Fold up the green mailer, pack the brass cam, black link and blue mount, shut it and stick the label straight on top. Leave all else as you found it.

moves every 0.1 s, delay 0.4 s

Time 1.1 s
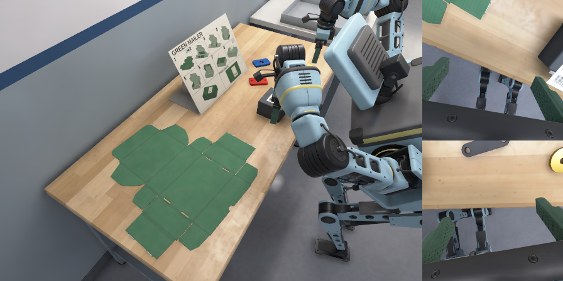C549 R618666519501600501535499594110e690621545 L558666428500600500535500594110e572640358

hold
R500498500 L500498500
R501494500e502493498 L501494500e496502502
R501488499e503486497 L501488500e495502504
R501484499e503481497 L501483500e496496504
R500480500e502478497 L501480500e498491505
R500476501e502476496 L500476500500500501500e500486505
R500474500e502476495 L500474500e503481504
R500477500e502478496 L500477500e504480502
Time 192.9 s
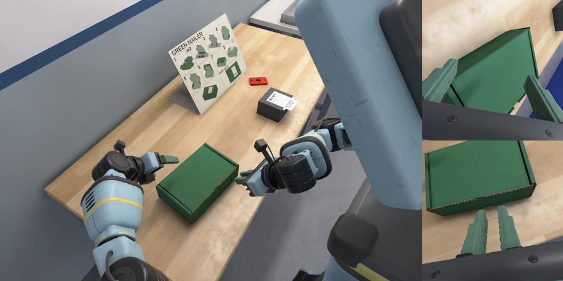C549 R522672364450574544566500575016e594660395 L463679378546571553580440510090e467630279

R502496549524481491500
R502495548525481491500e531466532
R501494547525481492500e532466527
R501494547524481492500e535468523
R501495547524481491500
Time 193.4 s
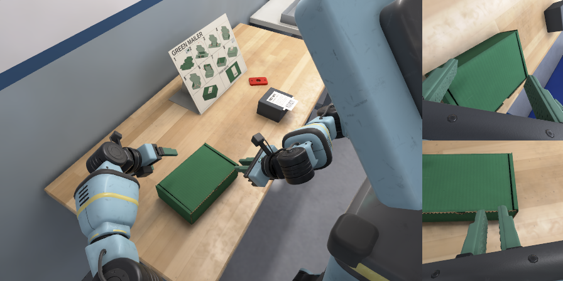C549 R523670383445564554543467584016e603648409 L463669378546571553580440510090e466626277

R501494547524481492500
R501494547524481492500
R501495546525481491500 L500500500
R501496545525481491500
R501496545524481491500
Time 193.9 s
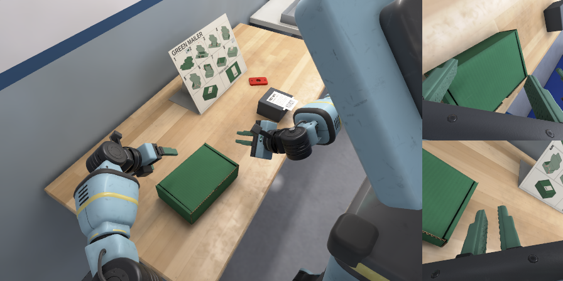C549 R524667406435550558509430571016e622631420 L463669378546571553579440510090e466626277

R501495544524481492500
R501497529516487495500
R501500510
hold
R499499499500500500500
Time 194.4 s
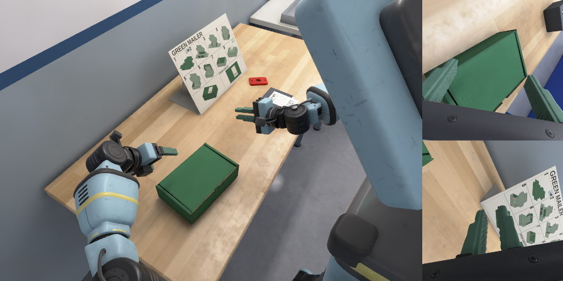C549 R525664432422536552476407528016e639620421 L463669378546571554579440510090e466626277

hold
L500500500
B499497498
B498492494
B498487491
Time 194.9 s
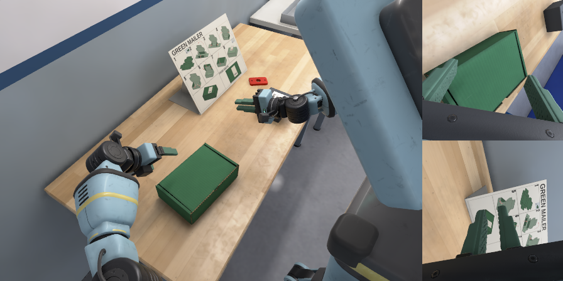C549 R525664437419534549471406517016e640619421 L463669378546571553579440510090e466626277

B497481487
R501501501 B495476484
B494472481
B493468478
B493467477
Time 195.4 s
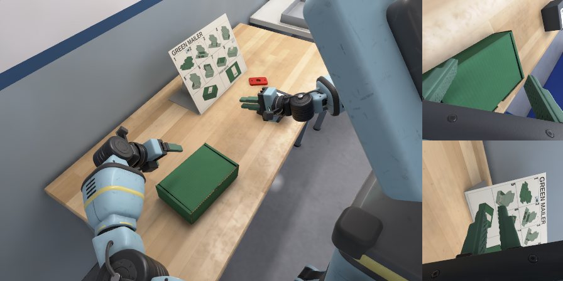C549 R535664443421534551472406518016e648619423 L471669386548571552580440507090e470626284

B493466477
B492466477
R500500500 B493467477
B494469479
B494472481
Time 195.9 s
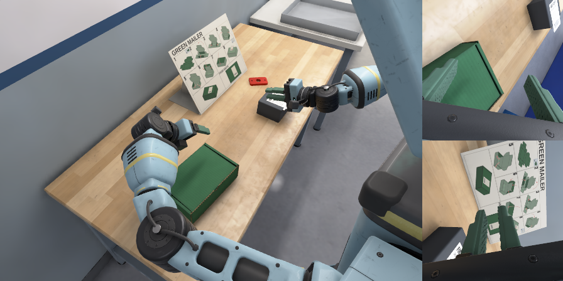C549 R561664456425534557473406521016e673619428 L492669404552571548580440501090e484626304

B495477484
B496482487
B497487491
B499493495
hold
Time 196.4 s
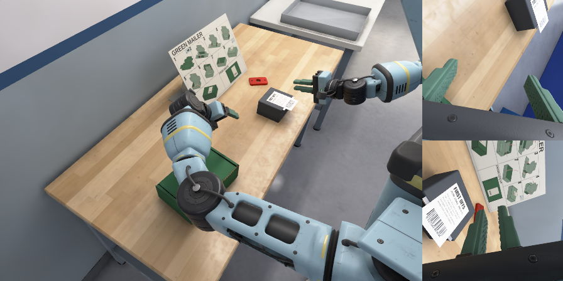C549 R588664467430534563475406523016e697619430 L515669420555571544580440495090e499626321

hold
hold
hold
hold
hold
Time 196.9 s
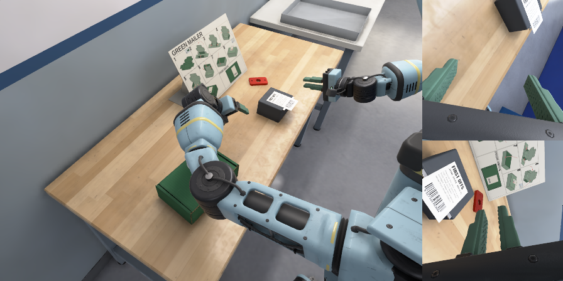C549 R593664469431534564475406523016e703619430 L520669424556571543580440494090e503626325

hold
hold
R502501501500500500524
R504501502
R503501502
hold
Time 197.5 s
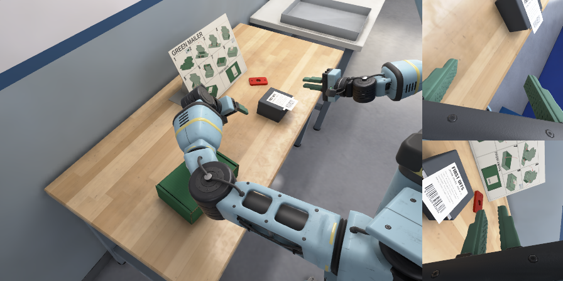C549 R593664469431534564475406523016e703619430 L520669424556571543580440494090e503626325

hold
hold
hold
hold
hold
hold
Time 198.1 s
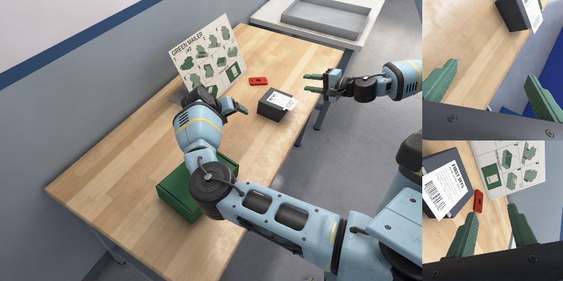C549 R594664469431534564475406523040e704619430 L520669424556571543580440494090e503626325

R499500499
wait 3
R500514497502498503500
R500529494505496506500
R501535492506495508500
R501534491506495508500
R500533491506496507500e495526492
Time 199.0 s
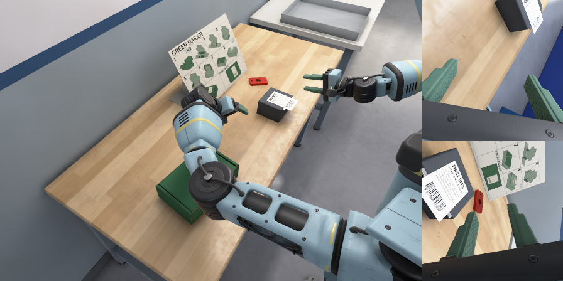C549 R594668468429530563477405520040e703621430 L520669424556571543580440494090e503626325

R498530493506496507500e492524493
R496525496504496506500e491521494
R495520499503497504500e490516496
R492512502502498503500
R490508505
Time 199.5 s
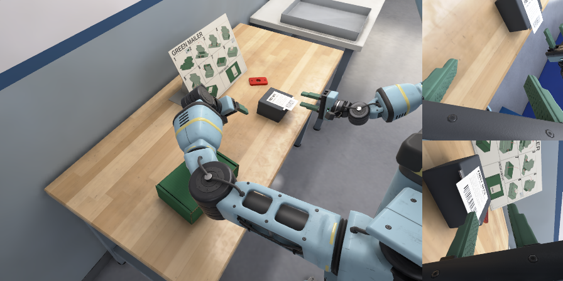C549 R594684465421514560489401509040e701637425 L520669424556571543580440494090e503626325

R489505507
R489503508
R492501505
hold
hold
